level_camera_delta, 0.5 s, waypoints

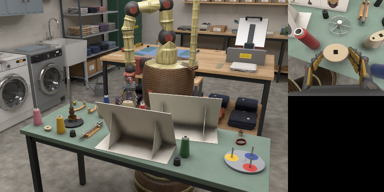R -106 739 1772, -4 82 -57, -100 0 8, 89. Base. Camera 805, 0 35 94, 100 -1 0

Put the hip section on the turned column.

R437357461497503497490
